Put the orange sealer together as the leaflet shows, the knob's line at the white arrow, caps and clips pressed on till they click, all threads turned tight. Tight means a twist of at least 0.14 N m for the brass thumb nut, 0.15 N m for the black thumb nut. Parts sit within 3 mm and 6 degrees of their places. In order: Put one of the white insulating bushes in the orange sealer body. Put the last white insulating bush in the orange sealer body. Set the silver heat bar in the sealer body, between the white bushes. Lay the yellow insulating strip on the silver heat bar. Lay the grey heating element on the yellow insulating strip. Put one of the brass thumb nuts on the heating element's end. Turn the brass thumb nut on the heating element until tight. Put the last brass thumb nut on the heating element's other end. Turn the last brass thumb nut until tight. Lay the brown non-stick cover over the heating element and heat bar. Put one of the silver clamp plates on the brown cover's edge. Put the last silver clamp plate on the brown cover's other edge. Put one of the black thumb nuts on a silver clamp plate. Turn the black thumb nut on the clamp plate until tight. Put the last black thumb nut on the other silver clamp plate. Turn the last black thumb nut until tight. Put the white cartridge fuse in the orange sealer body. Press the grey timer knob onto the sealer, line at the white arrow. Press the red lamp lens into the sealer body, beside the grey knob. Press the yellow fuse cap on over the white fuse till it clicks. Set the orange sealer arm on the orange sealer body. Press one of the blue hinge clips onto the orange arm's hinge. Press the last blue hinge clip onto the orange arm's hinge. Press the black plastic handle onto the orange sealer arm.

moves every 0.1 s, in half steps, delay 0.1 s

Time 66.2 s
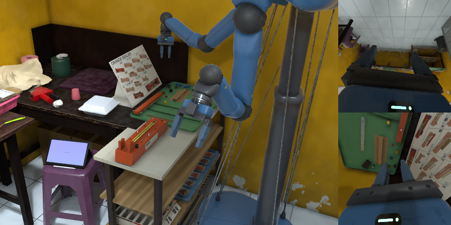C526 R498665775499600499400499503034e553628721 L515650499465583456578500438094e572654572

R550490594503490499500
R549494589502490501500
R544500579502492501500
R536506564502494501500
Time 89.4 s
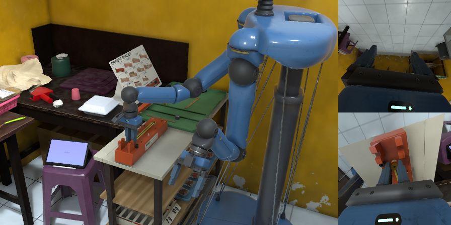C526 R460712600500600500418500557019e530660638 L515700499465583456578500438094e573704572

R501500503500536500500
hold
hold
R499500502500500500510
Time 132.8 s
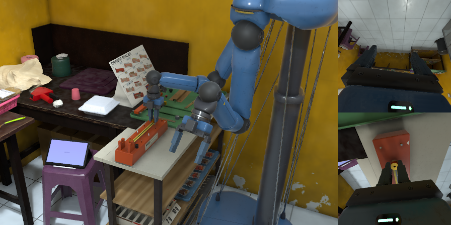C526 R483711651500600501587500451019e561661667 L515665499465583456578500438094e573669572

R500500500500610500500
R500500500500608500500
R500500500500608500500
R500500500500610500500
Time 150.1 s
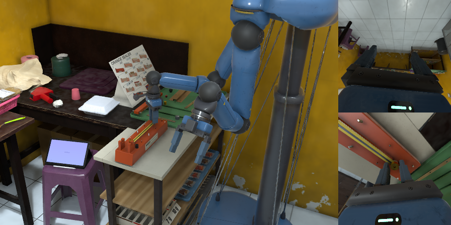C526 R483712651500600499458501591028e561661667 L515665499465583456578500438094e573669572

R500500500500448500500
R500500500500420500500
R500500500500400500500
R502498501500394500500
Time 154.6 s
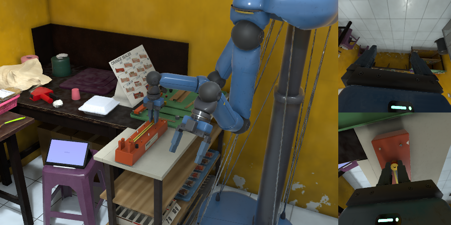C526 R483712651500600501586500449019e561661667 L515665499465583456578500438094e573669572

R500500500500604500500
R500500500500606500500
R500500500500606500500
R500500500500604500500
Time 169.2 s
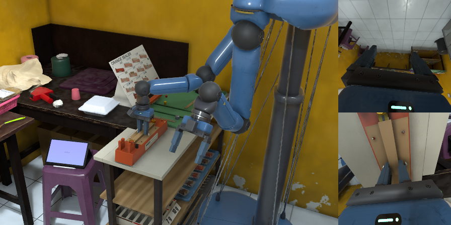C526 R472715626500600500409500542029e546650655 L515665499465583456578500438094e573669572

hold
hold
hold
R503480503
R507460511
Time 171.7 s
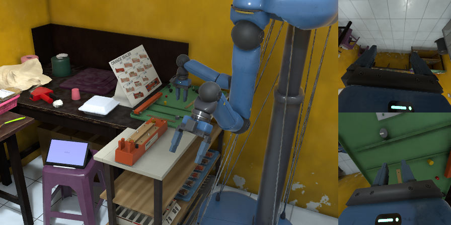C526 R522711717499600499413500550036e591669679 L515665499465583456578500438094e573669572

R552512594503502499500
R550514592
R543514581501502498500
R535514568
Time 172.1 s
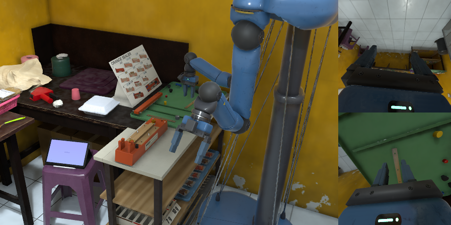C526 R534714737500600499414500551036e591669683 L515665499465583456578500438094e573669572

R527512548502502501500
R517510531
R508510515
R501510504
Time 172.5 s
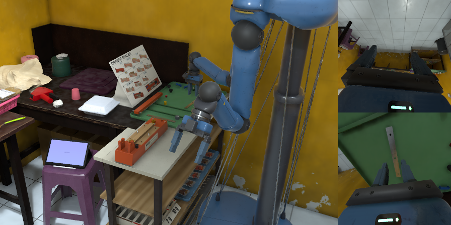C526 R540717748499600499414500552036e590668686 L515665499465583456578500438094e573669572

R500508500
R500506500
R500506500
R500504500
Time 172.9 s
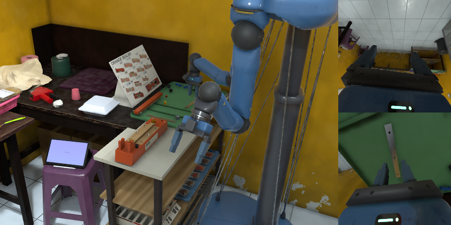C526 R540719749499600500414500552036e590668686 L515665499465583456578500438094e573669572

R500502500
hold
R500500500
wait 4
R499520497500500500494
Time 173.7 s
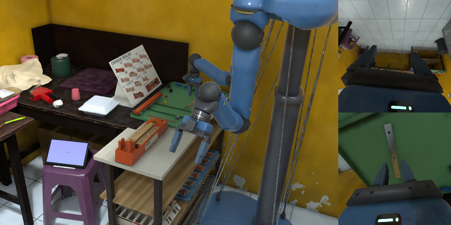C526 R540720749499600500414500552036e590668686 L515665499465583456578500438094e573669572

R497540495501500498500
R497542495
R499534497
R501528498
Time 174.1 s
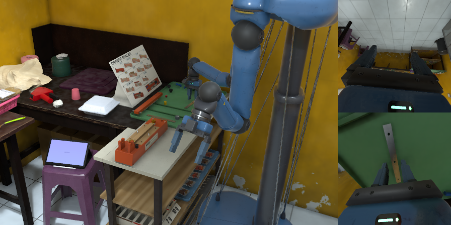C526 R540726748501600500414501552035e590668686 L515665499465583456578500438094e573669572

R501522498
hold
R500502500
R500502500500500500483
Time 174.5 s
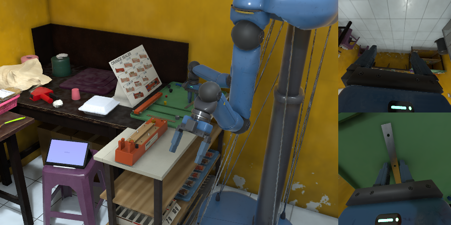C526 R540731748500600500414500552030e590668686 L515665499465583456578500438094e573669572

hold
hold
hold
hold
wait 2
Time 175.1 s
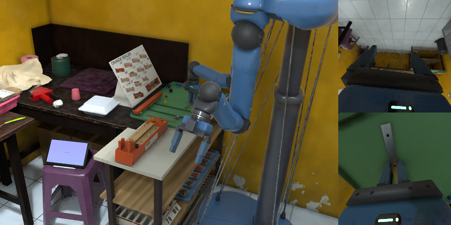C526 R540731748500600500414500552018e590668686 L515665499465583456578500438094e573669572

hold
R497482497500500500494
R492460487
R475452460
R458454434500498500500
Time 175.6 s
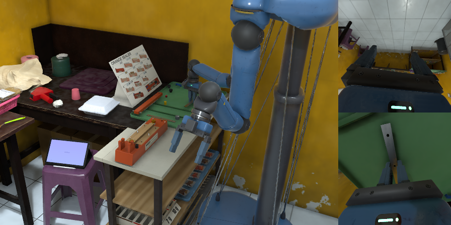C526 R539727746500600500414500552018e590668685 L515665499465583456578500438094e573669572

R450460419
R446466413498498499500
R445472411498498499500
R445474411497498501500
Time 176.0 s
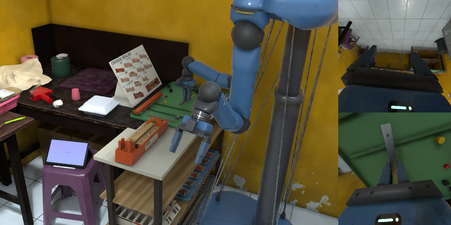C526 R528718730501600501414500551018e591669681 L515665499465583456578500438094e573669572

R445476411497498501500
R443476410
R443478410500496500500
R443480410
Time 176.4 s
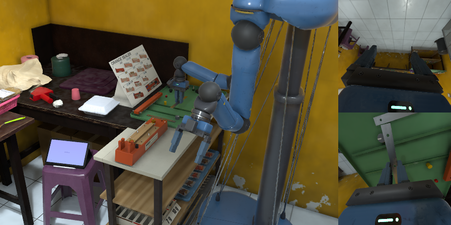C526 R516712710500600500413500549018e588669680 L515665499465582456578500438094e573669572

R441480408497498501500
R441480408497498501500
R441482410
R443484410498498499500
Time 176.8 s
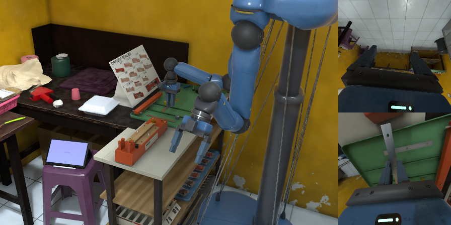C526 R503708690500600500412500547018e580667678 L515665499465583456578500438094e573669572

R441484408497496501500
R441486408
R441488408500498500500
R441488408500498500500
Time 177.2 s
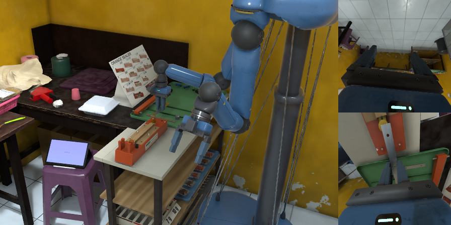C526 R490705670500600500411500546018e568664674 L515665499465583456578500438094e573669572

R443490410499498502500
R443494410499496502500
R443496408
R445500411
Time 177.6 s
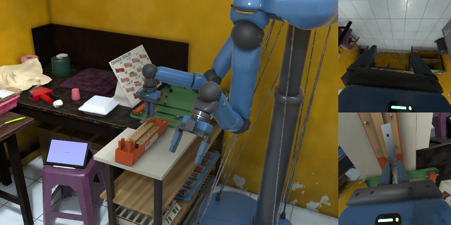C526 R477703649501600501410500544018e554657666 L515665499465583456578500438094e573669572

R449506423497498501500
R459512437
R473518460
R486520479
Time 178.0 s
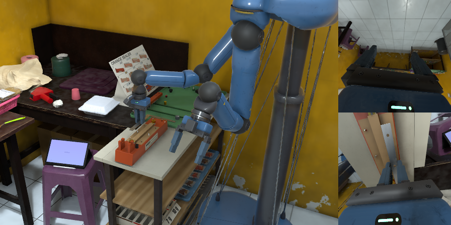C526 R467705632501600500410501543018e542647657 L515665499465583456578500438094e573669572

R494518494
R498512499
R499510502
R500508500
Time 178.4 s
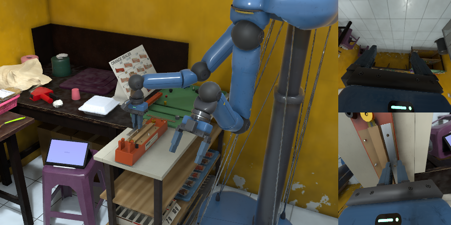C526 R465709629500600500410500543018e540645655 L515665499465583456578500438094e573669572

R500506500
R500504500
hold
hold
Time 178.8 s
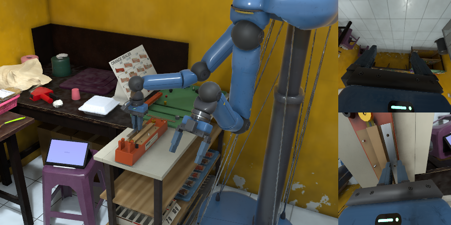C526 R465711629500600500410500543018e540645655 L515665499465583456578500438094e573669572

hold
R500500500
hold
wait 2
R501504503502498501500
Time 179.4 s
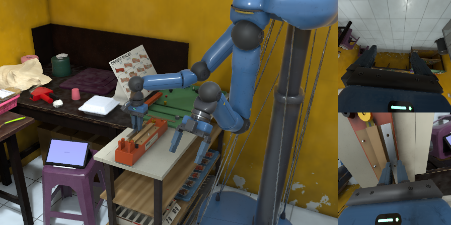C526 R464711629500600500410500543018e540645655 L515665499465583456578500438094e573669572

R501508503
R500510500
R500508500
R500508500
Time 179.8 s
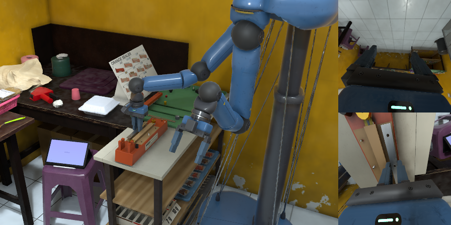C526 R464713629500600500409500542018e540645655 L515665499465583456578500438094e573669572

R500510500
R500512500
R500512500
hold
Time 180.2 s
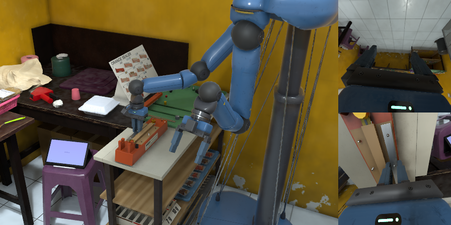C526 R464715629500600500409500542018e539644655 L515665499465583456578500438094e573669572

hold
hold
R502500501500500500510
R500500500
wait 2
R500500500500500500503
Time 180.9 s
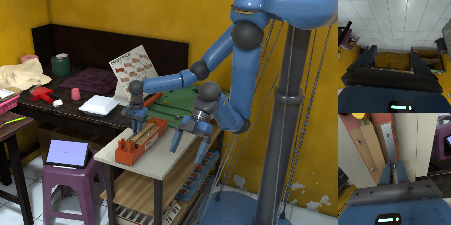C526 R464716629500600500409500542018e539644655 L515665499465583456578500438094e573669572

R504500499500500500493
R504500499500500500500
hold
hold
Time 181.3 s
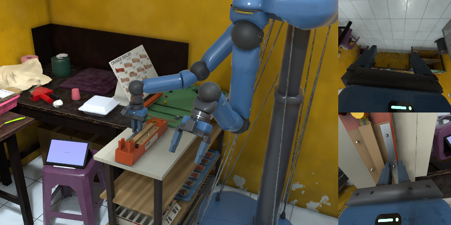C526 R464716629500600500409500542020e539644655 L515665499465583456578500438094e573669572

R500500500
hold
hold
hold
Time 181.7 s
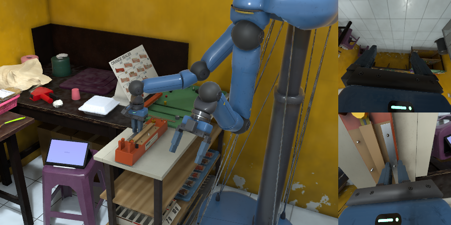C526 R464716629500600500409500542020e539644655 L515665499465583456578500438094e573669572

R502480501
R503462505500496500500
R510460528500482500500
R522466555500464500516
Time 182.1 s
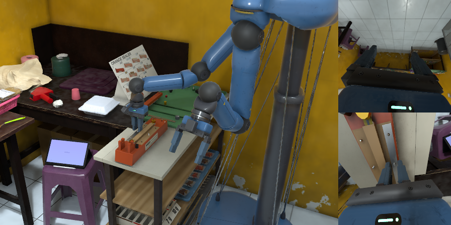C526 R465712630500600500409500541020e540645655 L515665499465583456578500438094e573669572

R533480576500450500500
R537494589501442498500
R539504594501438498500
R538508592501438498500
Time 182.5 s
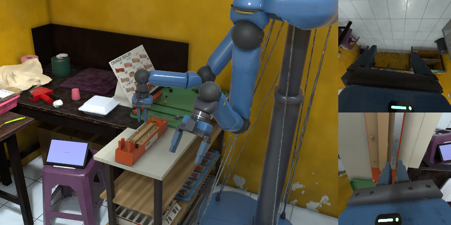C526 R471707645499600500400499507020e549654663 L515665499465583456578500438094e573669572

R538510592500438500500
R538512592500438500500
R538514592503440499500
R536516591503440499500
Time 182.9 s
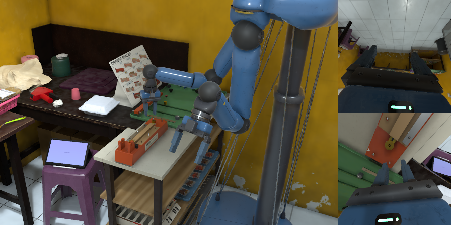C526 R479709666499600499408499460036e559660672 L515665499465583456578500438094e573669572

R537518589500440500500
R536520585500442500500
R531520573503450499500
R525518560502460501500
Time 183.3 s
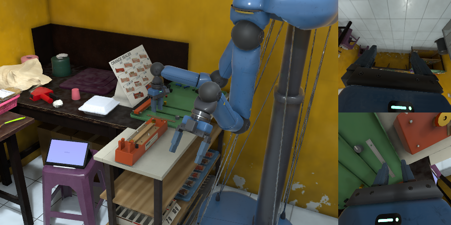C526 R487713685500600499435499424036e567663678 L515665499465583456578500438094e573669572

R516516541502472501500
R510514526501482498500
R505512512501490498500
R501510503
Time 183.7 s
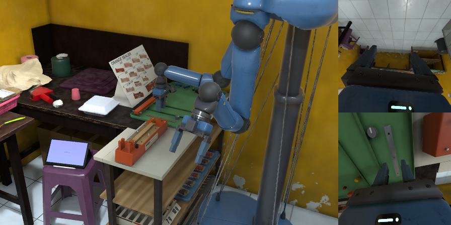C526 R492717695500600499455500411036e570664681 L515665499465583456578500438094e573669572

R500508500
R500508500
hold
R501504498
